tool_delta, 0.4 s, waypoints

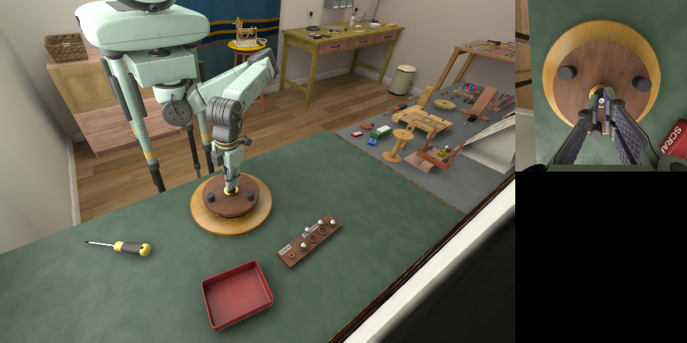R -77 524 529, 0 100 0, 68 0 -74, 8. Base. Camera 619, 1 67 74, 100 -2 0

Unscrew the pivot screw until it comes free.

R500500502500500501501 B499500500
